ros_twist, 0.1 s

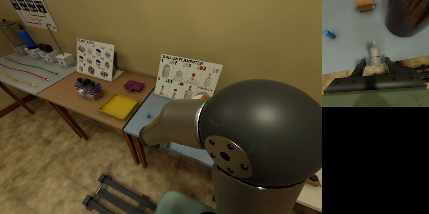R 323 299 55, 49 -6 -87, -11 -99 0, 58. Base. Camera 7 181 649, 64 27 -72, 39 -92 0

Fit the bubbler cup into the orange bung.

twist: {linear: {x: 0.057, y: -0.002, z: -0.098}, angular: {x: 0.00, y: 0.00, z: 0.00}}
gripper: {position: 0.052}
cmd_vel: {linear: {x: 0.000, y: 0.000}, angular: {z: 0.00}}
